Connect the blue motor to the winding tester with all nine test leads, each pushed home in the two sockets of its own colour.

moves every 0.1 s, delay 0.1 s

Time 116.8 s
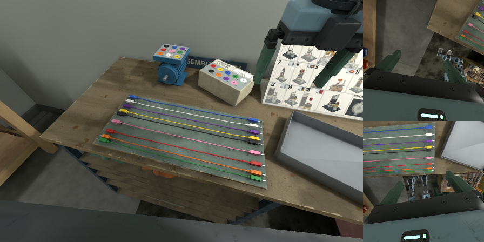C550 R554547312500600500600500491110e615507267 L360534317500600500600500491110e432494293

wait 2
R498501500500500501500
R495502499499501503500
R491502498498502505500
R488503497498503506500e500500500
R484504496498504508500e500498499
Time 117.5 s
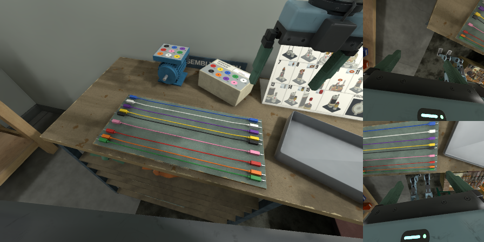C550 R551547312495600498599505489110e615507268 L360534317500600500600500491110e432494293

R481503495497505510500e501500499
R478503494496506511500e501500499
R475502494495507513500e500502501
R472500494494508515500e501502500
R470499493492510516500e501502500
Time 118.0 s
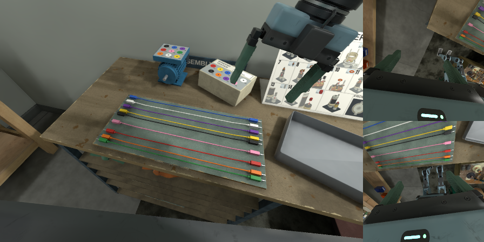C550 R539549309474596493594524477110e615507268 L360534317500600500600500491110e432494293

R468497493491512517500e502503500
R467494494489513518500e502503500
R466491495487515519500e502503500
R466488498486517520500e502503500
R467485501485519520500e502503500
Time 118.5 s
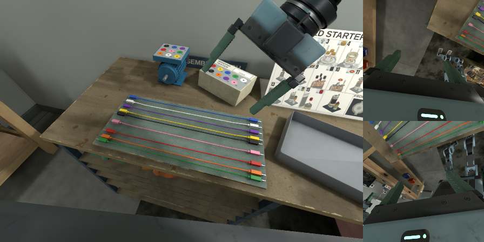C550 R521546305441579485573545448110e616508268 L360534317500600500600500491110e432494293

R469483505482521520500e502503500
R472481509480522521500e502504500
R476479514479524521500e502504500
R480480520477525520500e503505500
R485481525475526520500e503505500
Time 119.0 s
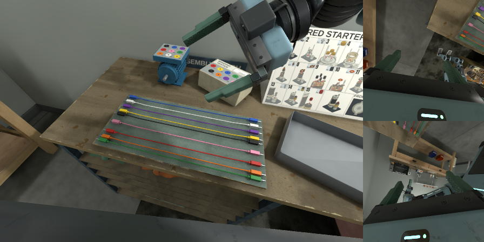C550 R505536310412546494525537411110e617510268 L360534317500600500600500491110e432494294

R491486530473528519500e502504500
R498490535472529518500e502504500
R504495539472530518500e503505500
R511503541471531517500e502504500
R518510542470531516500
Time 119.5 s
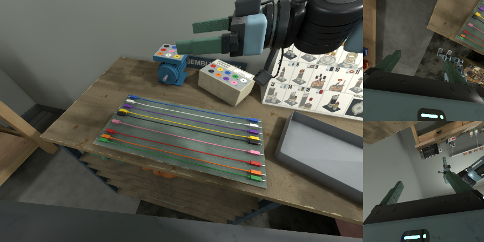C550 R503530329406519529468484407110e617512268 L360534317500600500600500491110e432494294

R524518541470532515500
R529525537470533513500
R535534532470533512500
R539539526471533511500e502504500
R542543519471534509500e502503500
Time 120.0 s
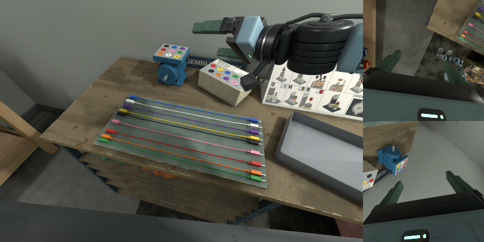C550 R519543349432526568438430464110e618513268 L360534317500600500600500491110e432494293

R544545511472533507500e501502500
R545546503474532505500
R545545495476532503500
R544540489477531501500
R543538483478530500500
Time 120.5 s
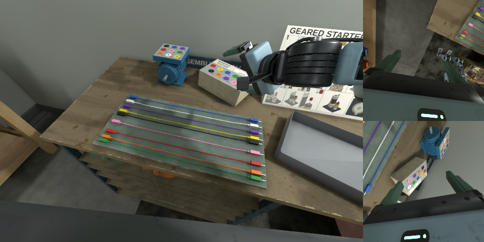C550 R543568351474559577448425540110e619515268 L360534317500600500600500491110e432494293

R541534478479528498500
R539531474480527496500
R536526471482525495500
R533522469483523495500
R530517468483521495500e500503501
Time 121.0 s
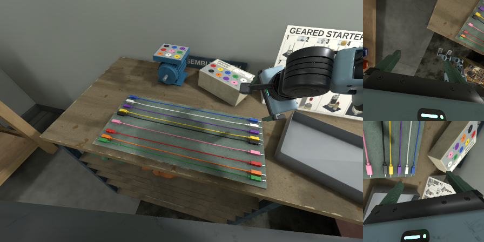C550 R564585338512584553478451584110e619515268 L360534317500600500600500491110e432494293

R526513469484519494500e500504502
R522510470486516494500
R519506472487514494500
R517505473488513494500
R514502476490511495500
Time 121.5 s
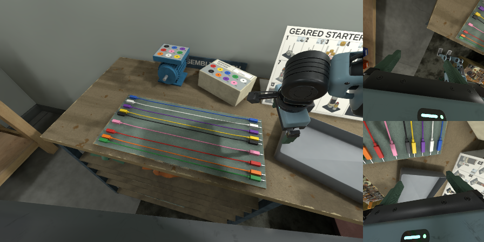C550 R577592321534592520505477597110e619517269 L360534317500600500600500491110e432494294

R511501479491509495500
R509500483492507496500
R506500487494505497500
R504500490496504498500
R502500494497502498500
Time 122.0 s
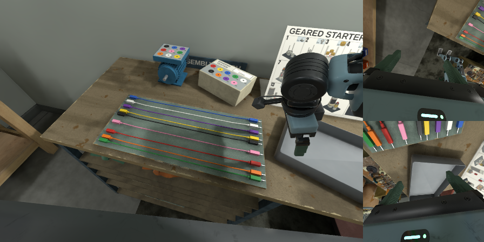C550 R582592311542591501518490598110e619517269 L360534317500600500600500491110e432494294

R502499498
hold
R500500500
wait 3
L499500500
L498500499500500501500
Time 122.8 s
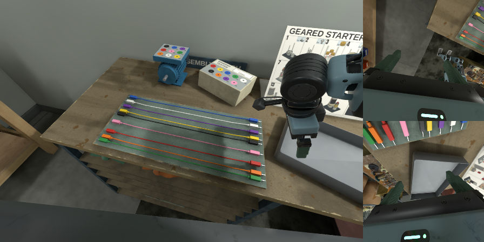C550 R583592310543590499518492598110e619517269 L360534317500600500600500491110e432494294

L497499498499499502500
L495499497499499503500
L494499496499499503500
L493499496499499503500e500507504
L492498495499499504500
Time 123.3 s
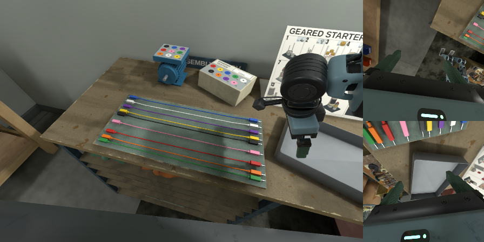C550 R583592310543590499518492598110e619517269 L358533316496600498600504492110e432494294

L491498495498499505500
L490496493498498506500e501507504
L489496493498498507500e500509506
L489495492497498508500e501509506
L488493492497498508500e501508505
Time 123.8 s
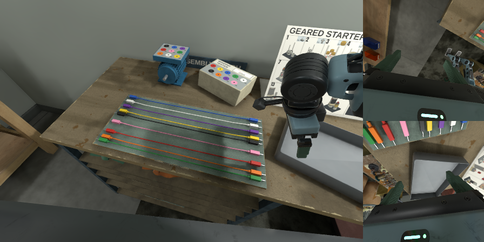C550 R583592310543590499518492598110e619517269 L352531312485599495599515495110e433498296

L488493492497498509500e501510506
L487491491497498510500e500510506
L488490490496498510500e502512506
L488487489495498511500e502512506
L488485490495499512500e502512506
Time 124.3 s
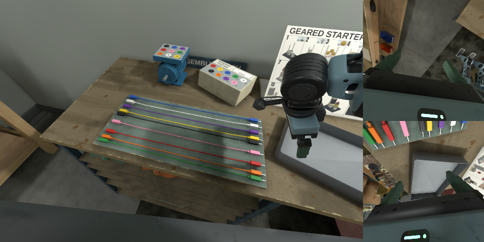C550 R583592310543590499518492598110e619517269 L346526307468594487595532497110e433504299

L489484491495499512500e501513506
L490481491495499513500e500516507
L491478491494499514500e501517507
L493476492493499515500e504516506
L495475494493500515500e504517507
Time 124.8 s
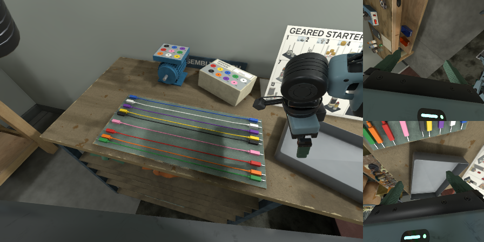C550 R583592310543590499518492598110e619517269 L340516302446581477584554495110e434512303

L498473495492500516500e501521507
L500470496492500517500e503521506
L503469498491501517500e501522506
L506469500489501517500e501524505
L508473503486501517500e498530506
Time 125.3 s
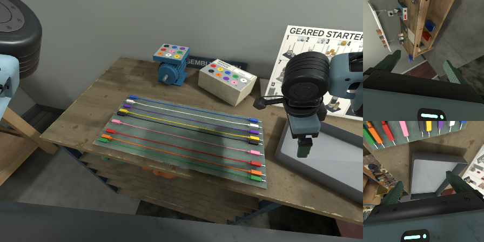C550 R583592310543590499518492598110e619516269 L340499300424556467563576483110e435521306

L510472505484501518500e495532505
L510479508481500516500e493539503
L509484508479499514500e490536501
L507492508477498512500e487539499
L506498509475497510500e483541497
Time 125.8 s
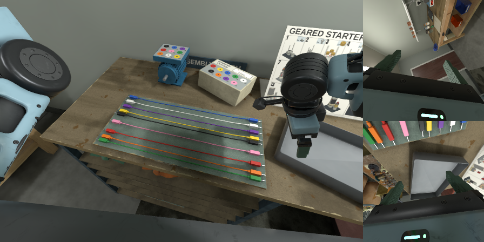C550 R583592310543590499518492598110e619516269 L346487303413517455539580455110e433540308

L504502508474495508500e480541494
L502507508473494506500e478541491
L501508507473493506500e476539487
L501509508473492506500e474538484
L503511509472490505500e473537481
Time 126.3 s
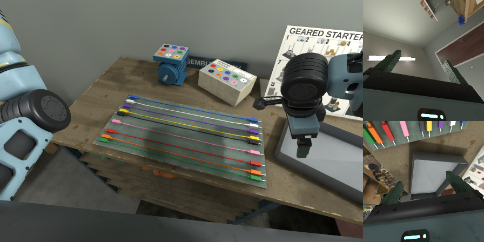C550 R583592310543590499518492598110e619517269 L348490308418480446536554424110e422562304

L504512511471489506500e473536478
L506512513471489506500e473534475
L508514515471489507500e473532472
L509516517471489508500e473529469
L511517518471488509500e472526467
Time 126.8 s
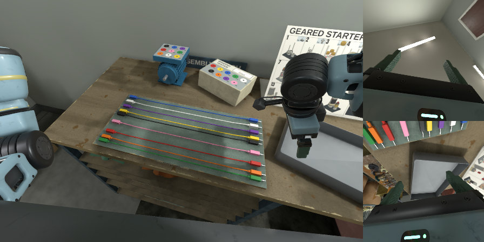C550 R583592310543590499518492598110e619517269 L351496315434442453550513414110e407581291

L515519521470487510500e472522465
L523519525469485514500e470517463
L539516530469483522500e465508462
L559511533472484531500e465496469
L573502530481487537500e469484482
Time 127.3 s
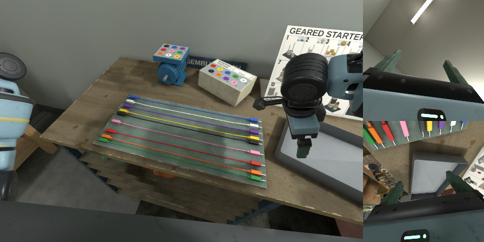C550 R583592310543590499518492598110e619516269 L367506330468407483574487434110e390592272

L579497524490492540500e475476495
L580499519495496540500e480472503
L576503514498498540500e482469506
L570511513498499540500e484468506
L563520513497499538500e486470505
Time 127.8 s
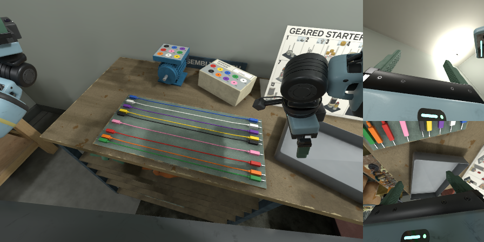C550 R583592310543590499518492598110e619516269 L408508341541409496574536443110e377580268

L555528514496499536500e489471504
L549535515493500533500e491475504
L544537516491500530500e494477504
L541541517489499527500e496481505
L538540516489499523500e499483506
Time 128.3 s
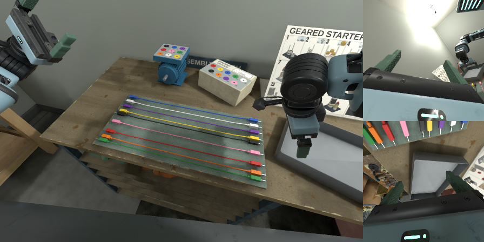C550 R583592310543590499518492598110e619517269 L436527349586449506543565438110e372566271

L538542515487498520500e500486506
L537540514487497517500e501486507
L534542514487496515500e502487507
L530542514487493513500e503490507
L526543515487489510500e502492505
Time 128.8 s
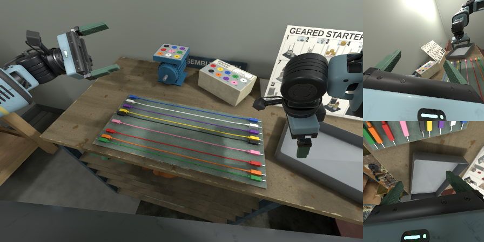C550 R583592310543590499518492598110e619517269 L455550357597483519526560424110e373559275

L519544516487486506500e500495502
L510543516488483505500e499498500
L501540516490481505500e498499497
L494537516491480506500e497500496
L489537514492480509500e497502496
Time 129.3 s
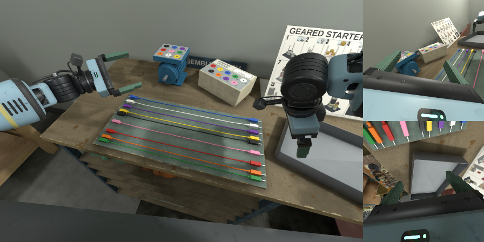C550 R583592310543590499518492598110e619517269 L461574366587501549543546423110e373557276

L486535512493482511500e497502495
L483529510494483513500
L481527507494484515500
L478523505495485516500e496500495
L476518504496487517500e496501495
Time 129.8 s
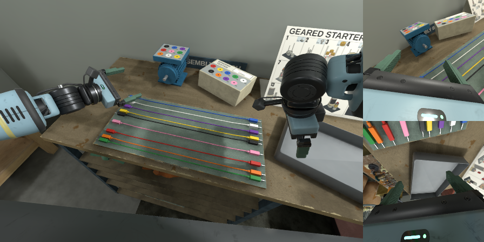C550 R583592310543590499518492598110e619517269 L452591372563526573556550434110e371558274

L475515503496488517500
L475511501496489517500
L476508499496490517500e498500497
L479506496495491517500e499501498
L484504493493493516500e501498502
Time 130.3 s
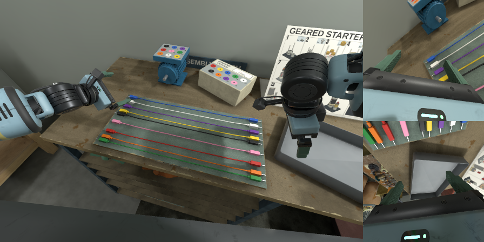C550 R583592310543590499518492598110e619516269 L439597372534548581551563441110e370557271

L492498492492495515500e503495506
L506495488490500513500
L522490485489505509500
L534488483488508506500e512486519
L539486482489511503500e514483520
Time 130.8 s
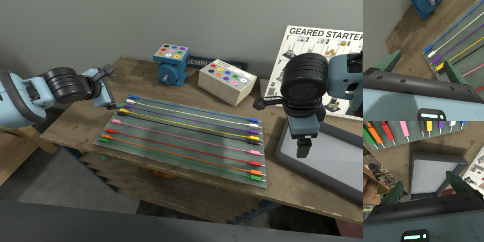C550 R583592310543590499518492598110e619516269 L442595366521567571536562430110e372554275

L541484481490512502500e513481518
L539483481491512501500e514480517
L536483480492512501500e513480515
L533484478493512502500e514479514
L530485477492512502500e513478512
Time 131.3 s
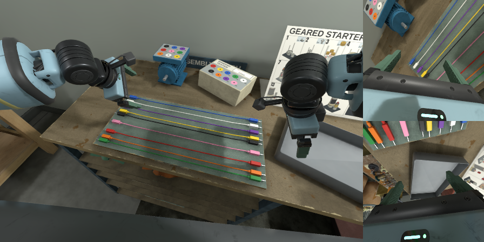C550 R583592310543590499518492598110e619516269 L463586355532579552516550415110e379544285

L526485477492511503500e512478510
L520490475492510505500e511479508
L514493474492509506500e512479507
L507496474491506508500e510479505
L500502474490504511500e511480505
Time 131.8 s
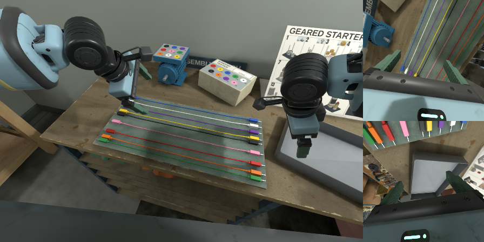C550 R583592310543590499518492598110e619516269 L474580341532589533496536407110e386532290

L490508474490502514500e510479503
L480512476490498516500e506484501
L474513479491495516500e505490501
L471513483493494516500e503491500
L471513486494494515500
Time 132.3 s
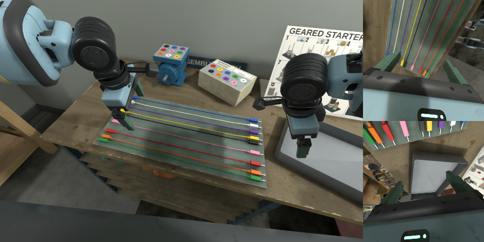C550 R583592310543590499518492598110e619516269 L465585328506598517491517402110e391523292

L472510489496494514500
L473509490497494514500
L475507491497494513500
L477506492498494511500
L479504493498495510500
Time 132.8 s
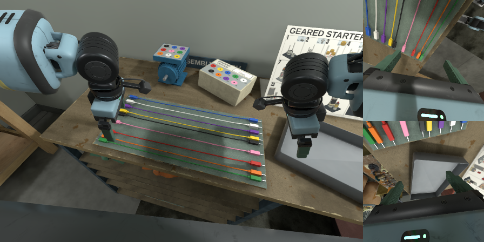C550 R583592310543590499518492598110e619516269 L450590322479597509499509400110e391521292

L480503494499495510500
L483502494499496509500
L485502495499497507500
L487502496500497506500
L489501497500497505500
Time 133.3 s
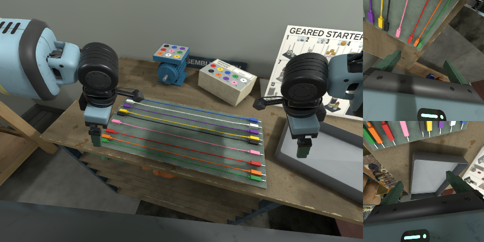C550 R583592310543590499518492598110e619516269 L441592319464593505506508400110e391521291

L492500497499498505500
L494500498
L496500499500499502500
hold
hold
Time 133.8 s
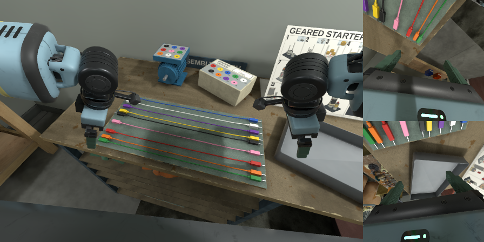C550 R583592310543590499518492598110e619516269 L437592318458590504508508401110e391521291

hold
B502504497
B505511490
B510519482
L497502501 B513525477
B514528475
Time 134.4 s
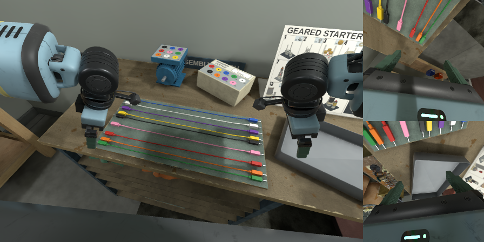C550 R583592310543590499518492598110e618516270 L437592318457590504508508401110e390521292

B513526476
B511521480
B508514487
B503507494
B502505495
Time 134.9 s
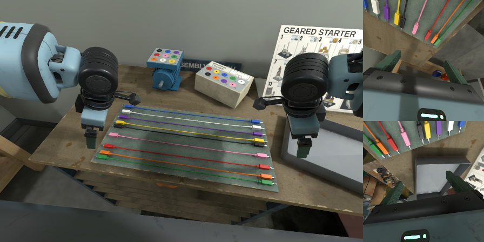C550 R583592310543590499518492598110e619516269 L437592318458591503508508401110e391521291

B504511490
B507520483
B509526478
B511529476
L500500500 B511527477
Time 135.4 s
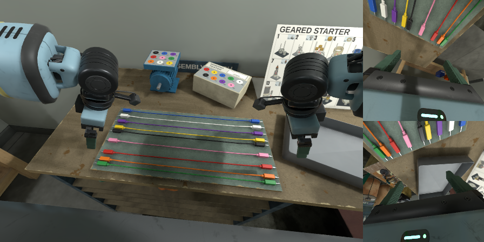C550 R583592310543590499518492598110e619516269 L437592318457590504508508401110e391521291

B508522481
B505515487
B502507494
hold
hold
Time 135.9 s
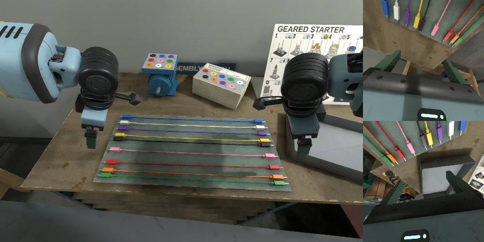C550 R583592310543590499518492598110e619516269 L437592318458591503508508401110e391521291

hold
hold
hold
R497503513499499497460 L503503512499501503460
R494507527498498494460 L506507526499502506460
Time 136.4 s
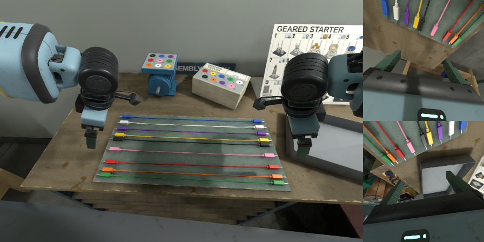C550 R583592310543590499518492598110e619516269 L437592318458590504508508401110e391521291

R491511538497497492460 L508511537498504509460
R489513543496497490460 L509514542497505510460
R489515544496496489460e452514532 L510516543498505511460e545510522
R489518543497496489460e451518529 L510519542498504511460e547513519
R490522539497496489472e452523524 L509523539498505511472
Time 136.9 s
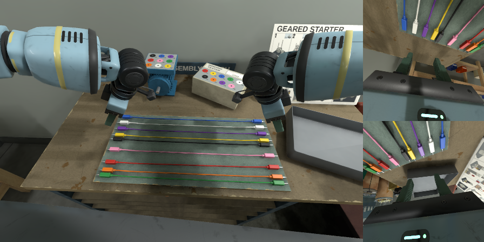C550 R578598330557582496512496599047e599522285 L441598337443582503501504400047e409525302

R492526534497496490500 L508527533498505511500
R494526524498496492500 L505526522499504509500
R497523512498497494500 L503523512500503506500
R499514505 L501514505500502503500
L500505501
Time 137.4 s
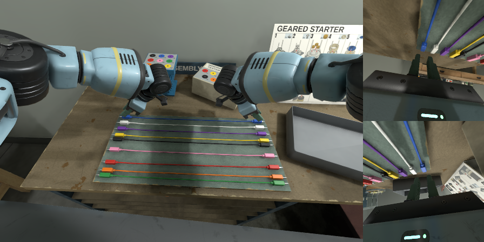C550 R574611345570571495506500600019e578536294 L445611352430571504494500400019e429537307

hold
hold
R501505501500500499500 L501504501
R501510502 L501508502
R500512501 L501510502
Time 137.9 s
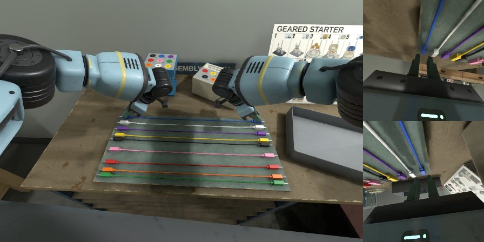C550 R574613346571571496506500600019e577538295 L445613352430571505493500400019e430538308

R500510501 L500509501
R500508500 L500508500
R500505500 L500506500
hold
R500501500500499500500
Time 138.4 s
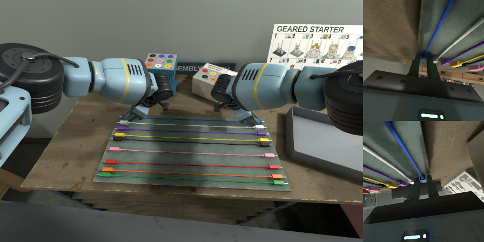C550 R574618346571570496506500600019e576541295 L445618353430571505493500400019e432542308

R500500500500499500481 L500500500500499500481
hold
R500500500 L500500500
hold
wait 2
R499493501502502504500 L501492501502498497500
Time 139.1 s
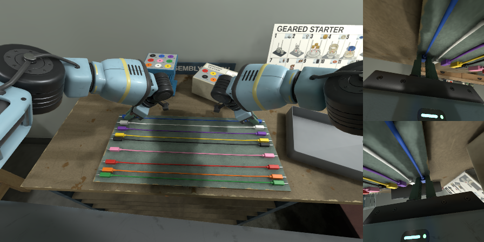C550 R574618346571570496505500600011e576541295 L445618353429571504494500400011e432542308

R498485502505504508500 L502484503504496493500
R496478503507506511500e518478495 L504477504506494490500e485480498
R495476504507507514500e519479495 L506475505506493488500
R494475506507507515500e520480493 L507473508507492487500
R494476508508507515500 L507474510507492487500
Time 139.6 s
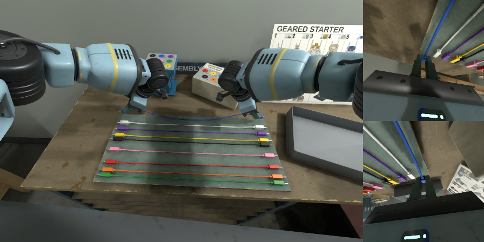C550 R573610348559581498513493599011e584533293 L447609355440580505503508400011e426535307

R493478510508508515500 L508475512507491487500
R492480511508508515500 L509475514508491486500
R492481514508507514500 L509476516508491486500
R491483515508506513500 L510478517508491486500
R491486516507506513500 L511479519508491486500
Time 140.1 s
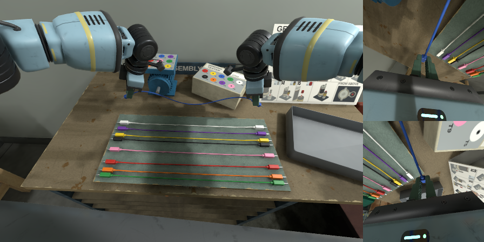C550 R568597353534594505530484594011e593527289 L451595361461592509523519404011e418528305

R491487516507507514500 L511480520508492486500
R491488517508507514500 L511481520508492487500
R491488517508506513500 L511481521508491487500e500494499
R491488517507506513500 L512482521508491486500
R490489518507507513500 L512482522508491486500
